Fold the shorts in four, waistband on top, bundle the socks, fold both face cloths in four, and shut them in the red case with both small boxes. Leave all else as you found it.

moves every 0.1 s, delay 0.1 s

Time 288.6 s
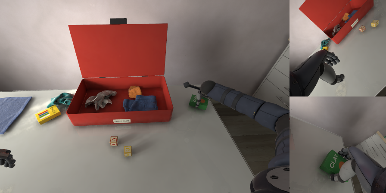C542 R582646397502600505541495591065t516507625i521587626m504587625r488587622l472586609e608583302 L392613283500600500481500402044t515483624i521423625m504424625r487423621l472421609e367556183 E478542

R498470501
R496466501500499500500
R488461502500496500500
R479457503501494500500
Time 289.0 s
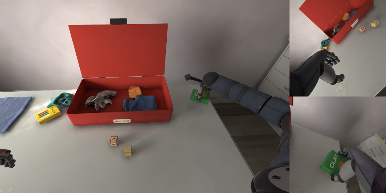C542 R581635398502600505540494591065t516507625i521587626m504587625r488587622l472586609e609579302 L392613283500600500481500402044t515483624i521423625m504424625r487423621l472421609e367556183 E478542

R471460504501494500500t498515499r500498500l501497501
R467468505500494500500
R464479507500493500500e485500515
R464489509500492500500t497515499l500499500
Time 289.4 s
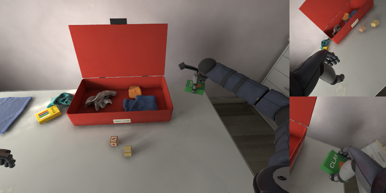C542 R568618400502600506531494595065t516507625i521587626m504587625r487587622l472586609e607577306 L392613283500600500481500402044t515483624i521423625m504424625r487423621l472421609e367556183 E478542

R462494513500492500500
R459495516500492500500
R456496519501492500500
R456497520501492500500t499515499l501497501
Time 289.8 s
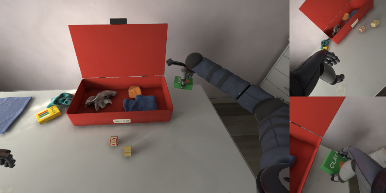C542 R551616406501600506520494598065t515507625i521587626m504587625r487587622l472587609e597579314 L392613283500600500481500402044t515483624i521423625m504424625r487423621l472421609e367556183 E478542

R455497520500492500500
R456497520500492500500
R457498518501492500500l500499500
R457500515501492500500
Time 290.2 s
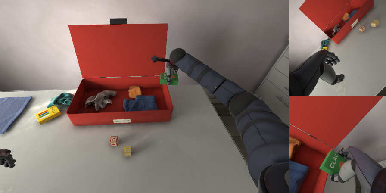C542 R534615414500600506509494599065t515507625i521587626m504587625r487587622l473586609e581581322 L392613283500600500481500402044t515483624i521423625m504424625r487423621l472421609e367556183 E478542

R456508512501493500500
R458516510501494500500
R470522507500495500500l500497501
R485524505500497500500e485504501
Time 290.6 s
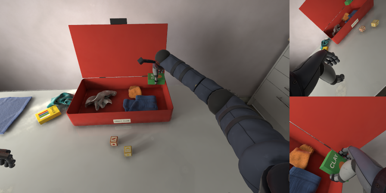C542 R514620420500600507498493600065t515507625i521587626m504587625r487587622l472587609e565581327 L392613283500600500481500402044t515483624i521423625m504424625r487423621l472421609e367556183 E478542

R495524503
R499522502501499501500m500496500l501499500
R500518501
R500514500
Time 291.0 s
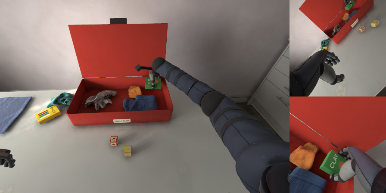C542 R512630421499600507495493600065t515507625i521587626m504587625r487587622l472587609e559583327 L392612283500600500481500402044t515483624i521423625m504424625r487423621l472421609e367556183 E478542

R500506500
hold
hold
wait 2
R500501500
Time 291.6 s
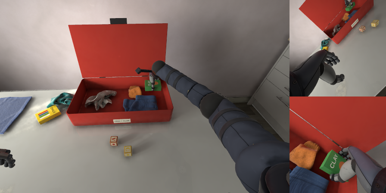C542 R512633421499600507495493600065t515507625i521587626m504587625r487587622l473587609e559585326 L392613283500600500481500402044t515483624i521423625m504424625r487423621l472421609e367556183 E478542

R500504500
R501507500
R501509500l499498501
R501511500500501499500
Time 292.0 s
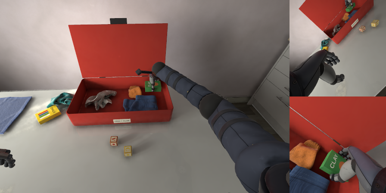C542 R512635422499600507495493600065t515507625i521587626m504587625r487587622l473587609e559586326 L392613283500600500481500402044t515483624i521423625m504424625r487423621l472421609e367556183 E478542

R500513500
R500512500
R501510500l501499500
R501507500
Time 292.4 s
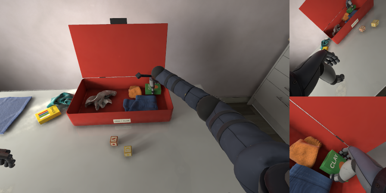C542 R512641422500600507496493600065t515507625i521587626m504587625r487587622l472587610e557587326 L392613283500600500481500402044t515483624i521423625m504424625r487423621l472421609e367556183 E478542

R500505500
Rt501516499i500493500
hold
hold
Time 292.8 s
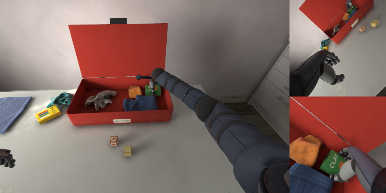C542 R512643422500600507496493600065t515507625i521587626m504587625r487587622l472587609e556588325 L392613283500600500481500402044t515483624i521423625m504424625r487423621l472421609e367556183 E478542

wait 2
R501500499
R501502499
R500503500
R499504500
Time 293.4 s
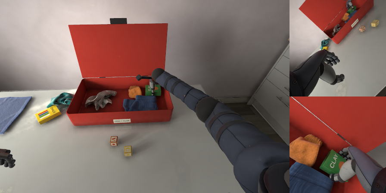C542 R513644422500600507496493600065t516507625i521587626m504587625r487587622l472587609e556589325 L392613283500600500481500402044t515483624i521423625m504424625r487423621l472421609e367556183 E478542

R500504500500499500500
R500504499
R500503500
R500503500
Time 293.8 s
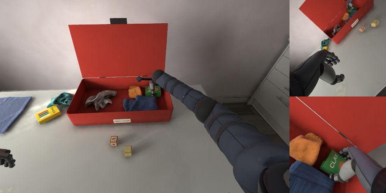C542 R512646422500600507495493600065t516507625i521587626m504587625r487587622l472587609e555589325 L392613283500600500481500402044t515483624i521423625m504424625r487423621l472421609e367556183 E478542

R501503500
R501504499
R500504499
R500499500
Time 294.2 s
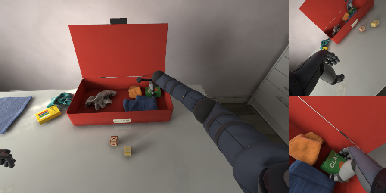C542 R513647422500600507495493600065t516508624i521588626m504587625r487587622l472587609e554589325 L392613283500600500481500402044t515483624i521423625m504424625r487423621l472421609e367556183 E478542

hold
R500499500
hold
hold
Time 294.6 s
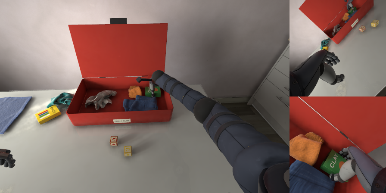C542 R512647422500600507495493600065t516508624i521588626m504588625r487587622l472587609e554589325 L392613283500600500481500402044t515483624i521423625m504424625r487423621l472421609e367556183 E478542

hold
R500500500t500515499i500493500r500499500l501500500
Rt499508500i500497500m500498500r500501500l500501500
R500500499t499498500i500502500m500503500r500504500l500503499
Rt499494500i500504500m500504500r500505500l500506499
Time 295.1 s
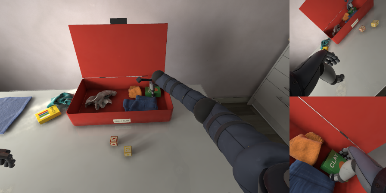C542 R512647422500600507495493600066t516508624i521589625m504588625r487588622l473588609e554589325 L392613283500600500481500402044t515483624i521423625m504424625r487423621l472421609e367556183 E478542

Rt499493500i500504500m500504500
hold
Rt500498500i500501500l500501500
hold
hold
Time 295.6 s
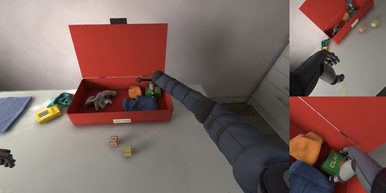C542 R512647422500600507495493600077t515501625i521593625m504593626r487593622l472594607e554590325 L392613283500600500481500402044t515483624i521423625m504424625r487423621l472421609e367556183 E478542

hold
R500495500
R500489500
R500482500
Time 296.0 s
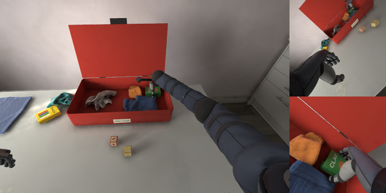C542 R512646422500600507495493600076t515501625i521593626m504593625r487593622l472594608e555589325 L392613283500600500481500402044t515483624i521423625m504424625r487423621l472421609e367556183 E478542

R500477500t500503500i500496500m500496500r500496500l500496501
R500471499t500504500m500495500r500495500
R500466496501499501500t500504500i500496500m500495500r500495500l500496501
R501460489502498501500t500504500i500495500m500495500r500495500l500497501
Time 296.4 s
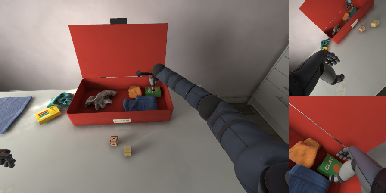C542 R512635421500600507495493600070t515504625i521589625m504589626r487589622l473590609e558587326 L392613283500600500481500402044t515483624i521423625m504424625r487423621l472421609e367556183 E478542

R502458481502498500500t500508500i500492500m500492500r500493500l500493501
R503465474502497500500t500511500i500489500r500495500l500494500
R503476469501495500500i500495500m500495500r500495500e533497492
R504485464501493501500t500503500i500496500m500495500r500495500l500497500e536499489
